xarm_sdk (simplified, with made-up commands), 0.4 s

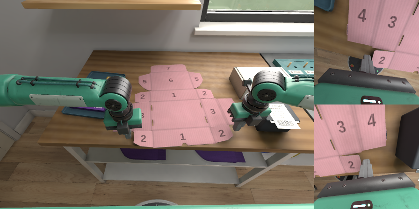R 433 -306 34, 0 0 -100, 7 -100 0, 0. L 406 100 34, -1 0 -100, 7 -100 0, 0. Base. Head -1 49. Camera 131 -2 514, 66 -1 -75, -1 -100 0
right.set_servo_cartesian([433.2, -305.7, 33.7, 179.9, 0.0, 3.9])
right.set_gripper_position(0)
left.set_servo_cartesian([406.3, 100.4, 33.6, -179.8, 0.4, 4.1])
left.set_gripper_position(0)
base.move(0.0, 0.0, 0.0)
head.move(-0.7, 48.7)

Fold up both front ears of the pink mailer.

right.set_servo_cartesian([433.2, -294.9, 22.8, 179.9, -0.1, 3.9])
left.set_servo_cartesian([407.6, 89.7, 23.5, -179.8, 0.4, 4.2])
left.set_gripper_position(1)
